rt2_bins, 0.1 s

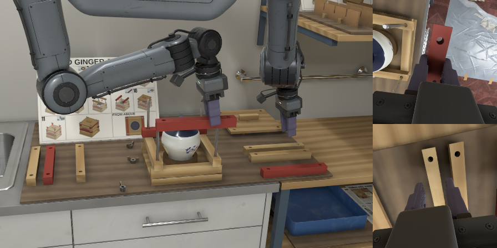R 537 -416 92, 4 -17 -98, -97 -26 0, 36. L 229 -141 242, 5 -17 -98, -97 -26 0, 25. Base. Camera -885 -87 680, 92 1 -38, 3 -100 4

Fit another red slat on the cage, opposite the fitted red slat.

0 128 128 128 128 128 128 157 135 130 128 128 128 128 255 128 128 128
